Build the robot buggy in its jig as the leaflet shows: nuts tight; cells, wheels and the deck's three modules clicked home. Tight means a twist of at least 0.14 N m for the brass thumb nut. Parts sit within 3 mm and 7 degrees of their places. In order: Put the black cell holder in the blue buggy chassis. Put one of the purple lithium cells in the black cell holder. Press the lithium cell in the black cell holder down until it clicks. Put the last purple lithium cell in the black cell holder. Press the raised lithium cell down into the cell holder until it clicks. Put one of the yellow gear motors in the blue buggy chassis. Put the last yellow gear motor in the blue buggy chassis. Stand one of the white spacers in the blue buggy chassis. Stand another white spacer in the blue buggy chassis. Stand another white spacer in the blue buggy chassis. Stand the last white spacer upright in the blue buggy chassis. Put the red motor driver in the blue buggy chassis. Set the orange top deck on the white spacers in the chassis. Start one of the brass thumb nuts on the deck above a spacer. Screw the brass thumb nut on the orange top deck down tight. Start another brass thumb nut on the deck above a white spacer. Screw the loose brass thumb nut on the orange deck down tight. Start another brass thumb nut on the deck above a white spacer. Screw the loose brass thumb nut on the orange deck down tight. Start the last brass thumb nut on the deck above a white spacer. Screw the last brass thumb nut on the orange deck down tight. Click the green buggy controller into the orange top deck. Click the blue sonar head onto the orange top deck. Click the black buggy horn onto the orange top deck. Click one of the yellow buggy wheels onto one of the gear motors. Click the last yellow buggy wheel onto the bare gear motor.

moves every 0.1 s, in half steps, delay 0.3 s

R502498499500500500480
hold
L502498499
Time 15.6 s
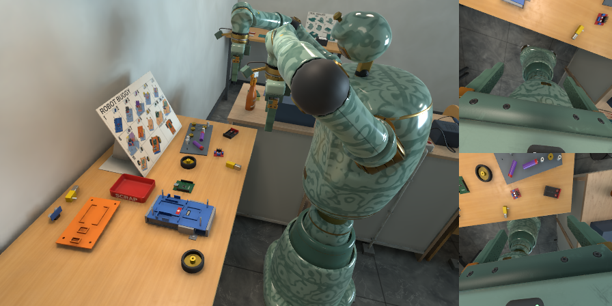C535 R515600528500600500513500599110e571559571 L536598435500600500513500599110e540542362

R500500500
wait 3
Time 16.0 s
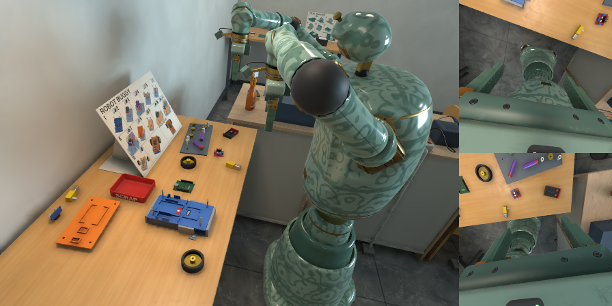C535 R515600527500600500513500599090e571559571 L536598435500600500513500599110e540542362

B502503502
B506511506
B511523511
B516533516
B520540520
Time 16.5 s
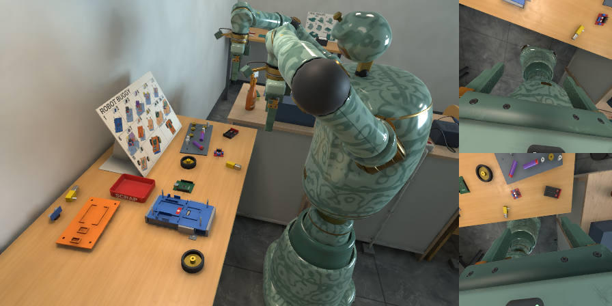C535 R513600525500600500512500599090e569559569 L535598432500600500512500599110e540542359

B522543523
B521543522
B519539520
B516532516
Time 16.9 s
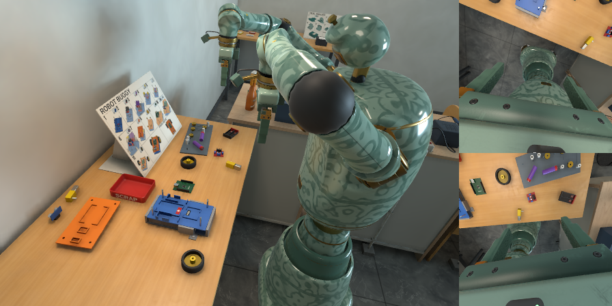C535 R500600504500600500507500600090e553559552 L526598413500600500507500600110e535542340

B512522512
B506511506
hold
hold
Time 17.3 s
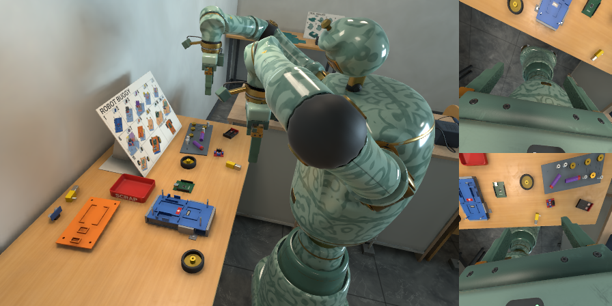C535 R488599485501600501502499600090e540559535 L520598395500600500502500600110e532542324

hold
hold
hold
hold
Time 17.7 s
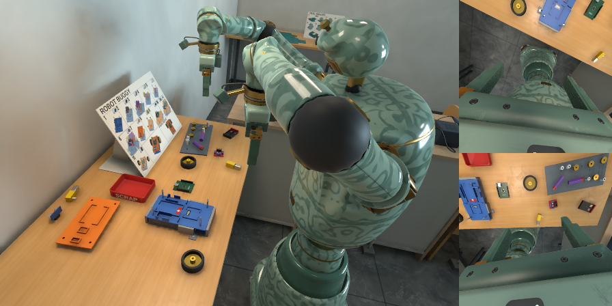C535 R488599485500600500502500600090e539559535 L520598395500600500501500600110e532542323

hold
R509502516500502500500
R517508534500506500500
R530526561500512500500
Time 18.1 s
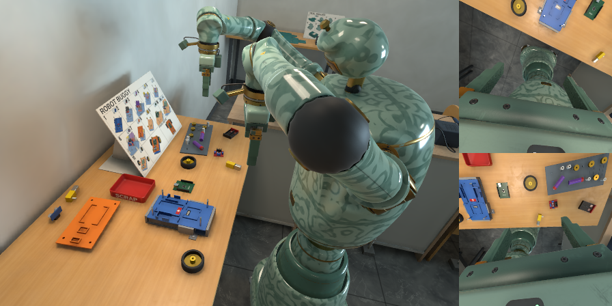C535 R488600485500600500502500600090e539559535 L520598395500600500501500600110e532542323

R539548581500516500500
R543570590500518500500
R542582589500520500500
R541590587500520500500
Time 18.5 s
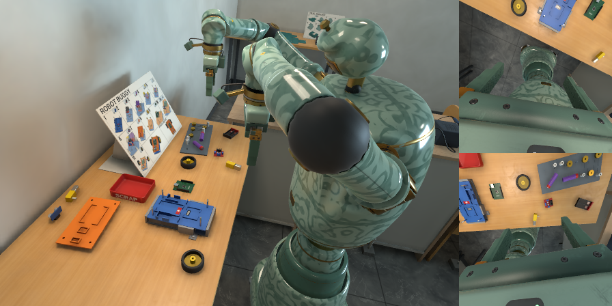C535 R494605496500600500509500600090e548564543 L520598395500600500501500600110e532542323

R540594583502520499500
R539598581502520499500
R538598577500520500500
R537600576500520500500
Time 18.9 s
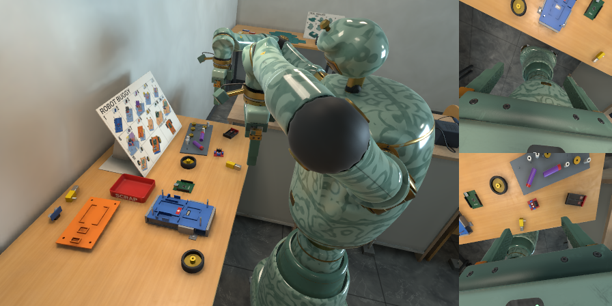C535 R502624515500600500523500597090e563578553 L520598395500600500501500600110e532542323

R535602576500520500500
R534600575502520499500
R533602573503520501500
R534600568501520502500
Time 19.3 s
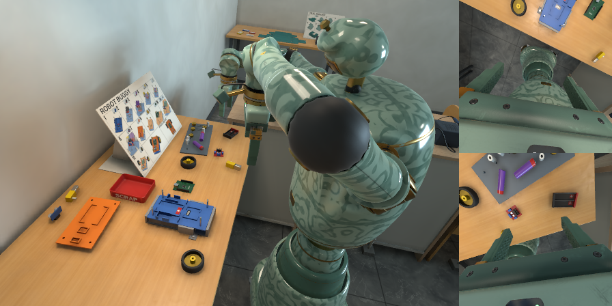C535 R509645531500600499537501593090e577588557 L520598395500600500501500600110e532542323

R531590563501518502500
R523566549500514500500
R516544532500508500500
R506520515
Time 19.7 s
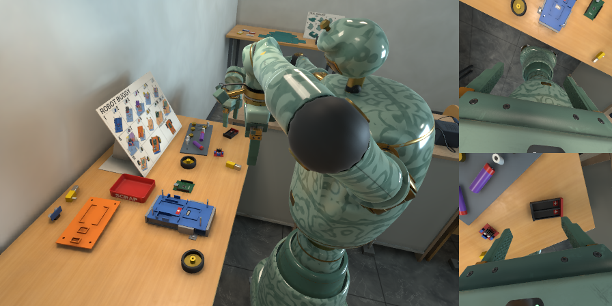C535 R516666545500600500550500587090e586592557 L520598395500600500501500600110e532542323

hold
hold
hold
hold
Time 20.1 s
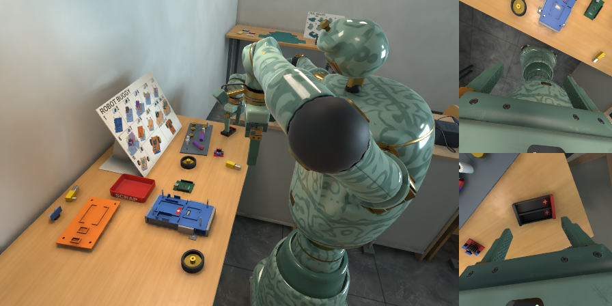C535 R518672550500600500553500585090e586592557 L520598395500600500501500600110e532542323

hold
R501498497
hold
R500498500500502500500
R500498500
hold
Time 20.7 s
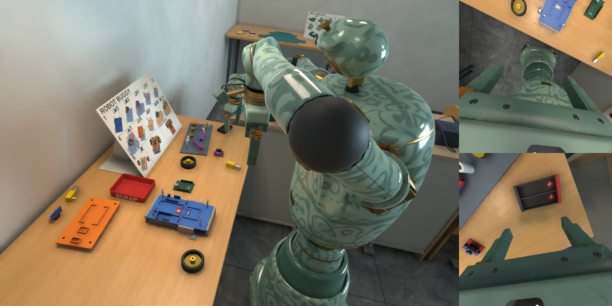C535 R518672549500600500553500585090e586592557 L520598395500600500501500600110e532542323

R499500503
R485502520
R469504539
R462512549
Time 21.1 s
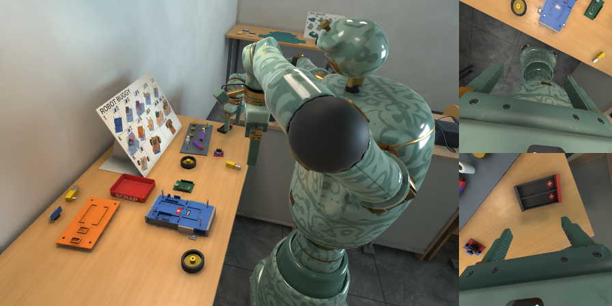C535 R518672550500600500554500584090e586592557 L520598395500600500501500600110e532542323

R464516548
R478512529
R491504510503500501500
hold
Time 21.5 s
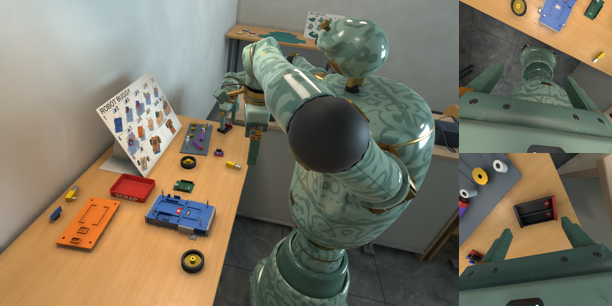C535 R511674559500600499554500584090e578591557 L520598395500600500501500600110e532542323

hold
hold
hold
R503498501
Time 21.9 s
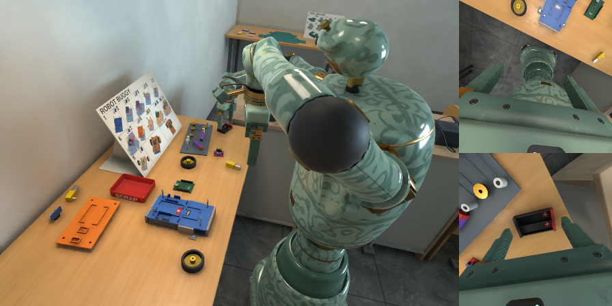C535 R510675560500600500554500584090e577591557 L520598395500600500501500600110e532542323

hold
R502500499
hold
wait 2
R501510497
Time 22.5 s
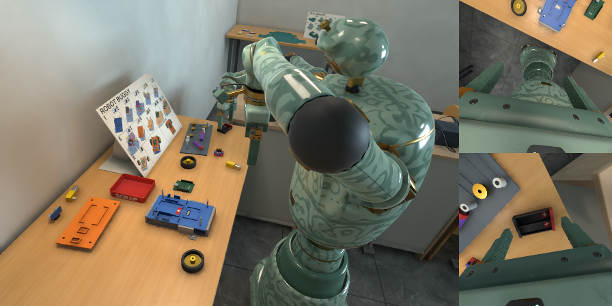C535 R510675560500600500554500584090e577591557 L520598395500600500501500600110e532542323

R500522496500498500500
R501528497
R500524500
R500514500
hold
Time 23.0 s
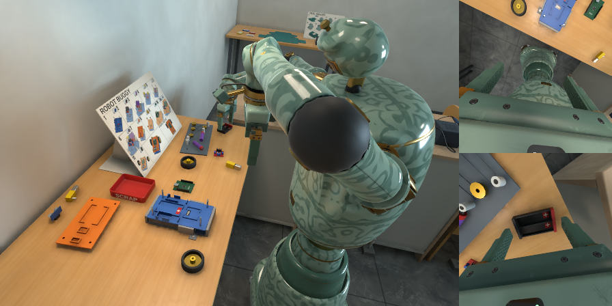C535 R510678559500600500553500585090e575591557 L520598395500600500501500600110e532542323

hold
R502498499500500500460
R502498499500500500460
R500498500500500500460
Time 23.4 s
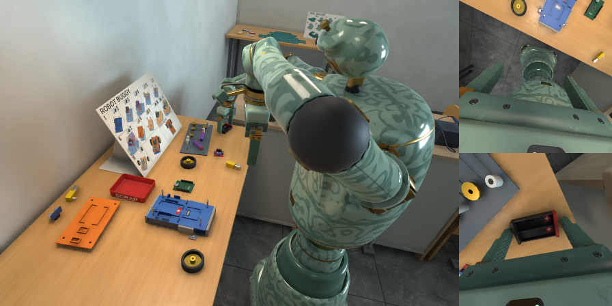C535 R510681559500600500553500585090e574592557 L520598395500600500501500600110e532542323

R500498500500500500490
R500498500500500500490
R502500499500500500490
hold
hold
